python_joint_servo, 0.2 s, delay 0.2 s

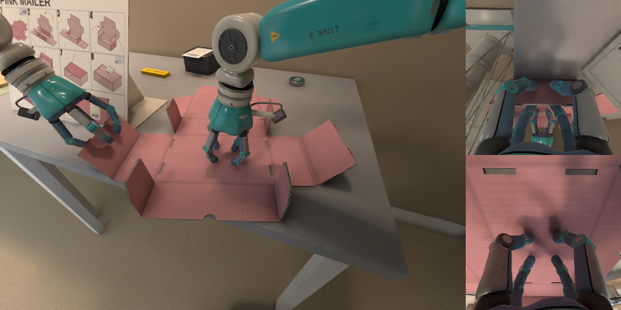R joints 72 10 -84 62 -100 65 110, 461 33 818, -1 15 -99, -72 69 11, 43, tips 0 -28 123, 28 0 123, 0 28 123, -28 0 123. L joints 36 55 -44 87 -89 70 70, 462 283 853, 0 -48 -88, 70 63 -34, 32, tips 0 24 122, 22 0 122, 0 -22 122, -22 0 122. Torso joints 500. Base. Head 2 44. Camera 158 3 1099, 72 3 -69, 4 -100 0
right.servo_j([1.259, 0.172, -1.462, 1.083, -1.742, 1.139, 1.926])
right.gripper.move(0.043)
right.move_thumb(0.000, -0.028, 0.123)
right.move_index(0.028, 0.000, 0.123)
right.move_middle(0.000, 0.028, 0.123)
right.move_ring(-0.028, 0.000, 0.123)
left.servo_j([0.633, 0.962, -0.762, 1.520, -1.560, 1.226, 1.230])
left.gripper.move(0.032)
left.move_thumb(0.000, 0.024, 0.122)
left.move_index(0.022, 0.000, 0.122)
left.move_middle(0.000, -0.022, 0.122)
left.move_ring(-0.022, 0.000, 0.122)
torso.move(0.500)
base.move(0.000, 0.000, 0.000)
head.move(0.043, 0.760)

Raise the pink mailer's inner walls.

right.servo_j([1.249, 0.161, -1.467, 1.061, -1.743, 1.129, 1.912])
right.gripper.move(0.044)
right.move_thumb(0.000, -0.029, 0.124)
right.move_index(0.029, 0.000, 0.123)
right.move_middle(0.000, 0.029, 0.123)
right.move_ring(-0.029, 0.000, 0.123)
left.servo_j([0.631, 0.944, -0.772, 1.504, -1.573, 1.215, 1.226])
left.gripper.move(0.022)
left.move_thumb(0.000, 0.018, 0.123)
left.move_index(0.017, 0.000, 0.123)
left.move_middle(0.000, -0.017, 0.123)
left.move_ring(-0.017, 0.000, 0.123)
